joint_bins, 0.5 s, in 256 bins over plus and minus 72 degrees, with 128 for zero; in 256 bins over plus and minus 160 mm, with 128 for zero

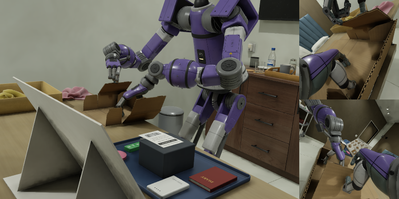R joints 42 32 -22 106 74 -61 -39, 485 -69 119, 17 35 -92, 39 83 39, 25, tips 16 19 106, 16 75 108, 7 43 74, -10 40 66. L joints 63 36 -68 106 29 -59 37, 473 45 17, 0 0 -100, -86 51 0, 56, tips 15 -14 124, 21 -83 125, 4 -86 125, -12 -88 121. Torso joints 460. Base. Camera 1156 1148 417, -56 -79 -25, -82 57 4

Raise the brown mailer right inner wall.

129 127 125 126 124 127 130 71 129 126 128 128 128 128 128 128 128 128 128 128 128 128 128 128 128 128 128 170 128 128 128 128 128 128 128 128 128 128 128 128 128 128 128 128
